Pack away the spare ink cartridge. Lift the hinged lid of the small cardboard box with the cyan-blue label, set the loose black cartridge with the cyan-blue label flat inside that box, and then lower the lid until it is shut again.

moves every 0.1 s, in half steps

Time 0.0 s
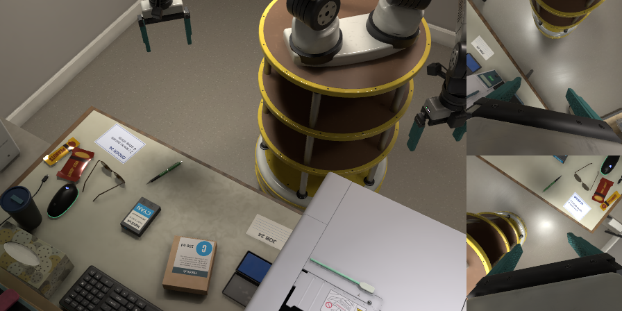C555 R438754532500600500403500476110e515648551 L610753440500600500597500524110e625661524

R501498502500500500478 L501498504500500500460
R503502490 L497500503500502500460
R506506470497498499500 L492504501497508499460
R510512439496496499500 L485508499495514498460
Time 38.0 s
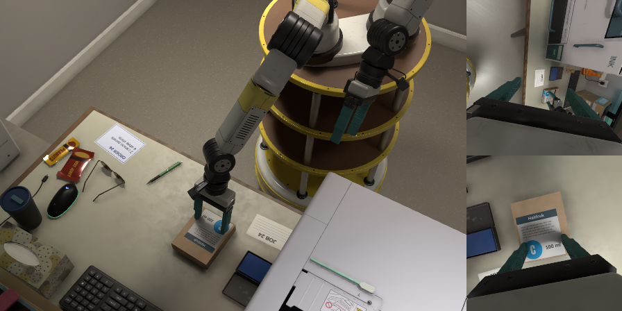C555 R467831424487597478415500552081e524699475 L557761450468582453449443436110e628654535

R474504456498472501500
R473504452500472500500
R472504451500470500500
R472504451498470501500
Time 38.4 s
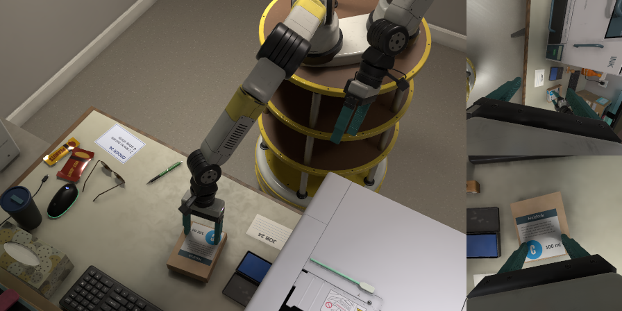C555 R461831413492597476405500532081e517706474 L557761450468582453449443436110e628654535

R473504454498472501500
R478504461498474501500
R480504469498478501500
R490504482
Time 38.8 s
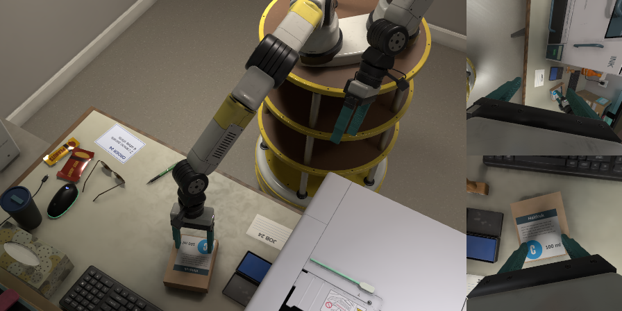C555 R456831405496597475401500516081e511714473 L557761450468582453449443436110e628654535

R498504494498496501500
hold
hold
R502484499
R502458506500500500529
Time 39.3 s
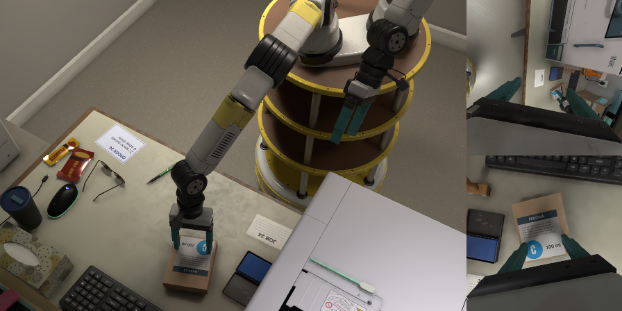C555 R456829405496597475401500515081e510714473 L557762450468582453449443436110e628654535

R495428529e510444516
R488410557e509418531
R483406578e504410541
R483414583e502416546
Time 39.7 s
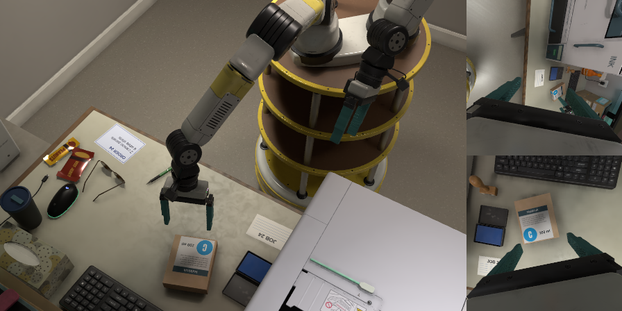C555 R453811417496597474401500515110e512697480 L557761451468582453449443436110e628654535

R488436568e499440539
R491458548e500464525
R496478525e501486510
hold
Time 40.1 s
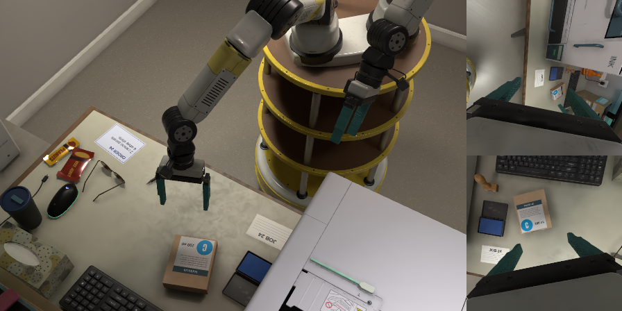C555 R452803425496597474401500515110e512686487 L557762450468582453449443436110e628654535

hold
hold
hold
hold
